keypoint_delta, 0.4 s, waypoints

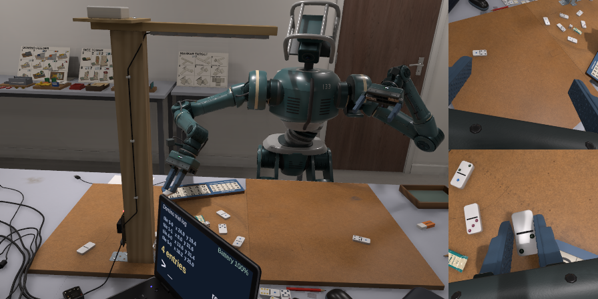R -166 568 1104, -41 77 -49, -77 0 64, 24. L 514 312 1195, -59 55 -59, -73 -4 68, 110. Base. Camera 646, 1 36 93, 100 -3 0

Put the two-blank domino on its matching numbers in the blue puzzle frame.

R539510536441500546476500562 L500500500 B500500500
